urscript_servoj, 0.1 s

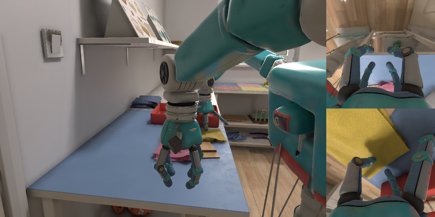R joints 110 94 -122 129 96 -63 134, 337 -377 28, -7 1 -100, 7 -100 -2, 31, tips 0 -22 124, 96 0 109, 0 22 124, -97 0 108. L joints 119 67 -108 116 -68 69 105, 424 224 120, -1 1 -100, 74 67 0, 43, tips 0 29 123, 28 0 123, 0 -28 123, -28 0 123. Torso joints 297. Base. Camera 405 646 371, 12 -96 -24, -99 -13 0
servoj([1.9262, 1.6380, -2.1352, 2.2540, 1.6837, -1.0929, 2.3413]) # right
rq_move(193) # right
set_thumb([0.000, -0.022, 0.124]) # right
set_index([0.096, 0.000, 0.109]) # right
set_middle([0.000, 0.022, 0.124]) # right
set_ring([-0.097, 0.000, 0.108]) # right
servoj([2.0820, 1.1629, -1.8866, 2.0214, -1.1923, 1.2018, 1.8373]) # left
rq_move(167) # left
set_thumb([0.000, 0.029, 0.123]) # left
set_index([0.028, 0.000, 0.123]) # left
set_middle([0.000, -0.028, 0.123]) # left
set_ring([-0.028, 0.000, 0.123]) # left
set_torso([0.297])
set_base([0.000, 0.000, 0.0000])

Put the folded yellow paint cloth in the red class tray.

servoj([1.9199, 1.6401, -2.1380, 2.2521, 1.6779, -1.0885, 2.3376]) # right
rq_move(192) # right
set_index([0.097, 0.000, 0.109]) # right
set_middle([0.000, 0.023, 0.124]) # right
set_ring([-0.097, 0.000, 0.109]) # right
rq_move(166) # left
set_middle([0.000, -0.029, 0.123]) # left
set_base([0.000, 0.000, 0.0003])
